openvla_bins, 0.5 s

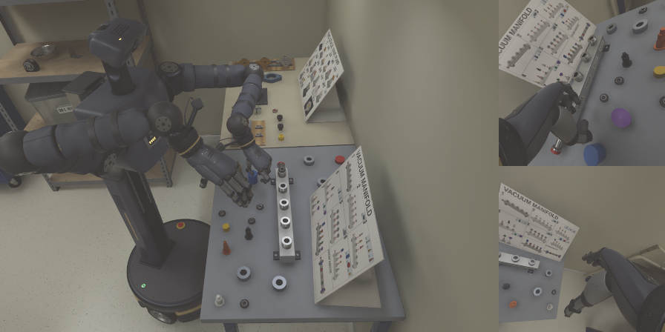R -56 55 853, 7 72 69, 93 20 -30, 96, tips 15 -12 123, 21 106 124, 4 106 125, -13 107 122, -28 104 102. L 31 48 1341, 4 69 72, -73 -47 50, 21, tips 16 -22 106, 17 -72 108, 6 -43 74, -10 -40 66, -21 -39 60. Base. Camera 1062, -7 -72 -69

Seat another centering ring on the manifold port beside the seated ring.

128 128 128 128 128 128 255 128 128 128 128 128 128 128 128 128 128 128 128 128 128 128 59 180 117 124 140 135 55 128 128 128 128 128 128 128 128 128 128 128 128 128 128 128 128 128 128
